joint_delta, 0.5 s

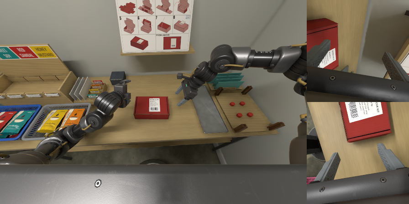R joints 98 37 -107 110 -53 9 -106, 501 -150 1050, 0 41 -91, 100 0 0, 79. L joints 30 28 -53 136 22 -92 -60, 522 145 1087, 81 -16 -57, 56 -8 82, 110. Torso joints 846. Base. Head 0 54. Camera 123 0 1532, 59 0 -81, 0 -100 0

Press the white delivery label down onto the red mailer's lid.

R513534500506488521478531 L500502498499495502507500 T501 B500500500
